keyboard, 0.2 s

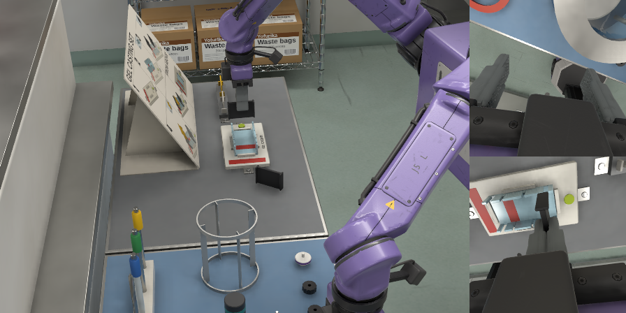R -18 944 1613, 1 100 0, -9 0 100, 5. L 131 820 684, 0 100 0, -30 0 95, 94. Base. Camera 1046, -2 56 83, 100 4 0

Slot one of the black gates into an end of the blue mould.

R> a1 f5 w3 x5
